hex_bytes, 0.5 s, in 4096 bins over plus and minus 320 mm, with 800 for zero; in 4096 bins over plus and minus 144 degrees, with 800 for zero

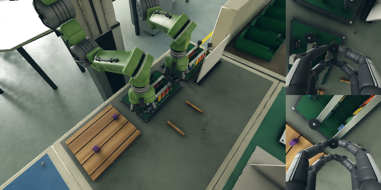R -35 548 308, 0 100 0, 100 0 3, 18, tips 18 -16 147, 18 17 147, -18 6 142, -18 -6 142. L 107 549 464, 0 100 0, 90 0 -44, 17, tips 18 17 146, 18 -16 147, -18 -5 143, -18 6 143. Base. Camera 1492, -6 82 57, 100 7 0

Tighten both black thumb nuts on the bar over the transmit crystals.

83B79F7FF8027FCB63FA47FF8007FF8007F57FA8007FB80080080A7FF8427988007FF7FFB62FAE800800800800800800800800800800800800800800800
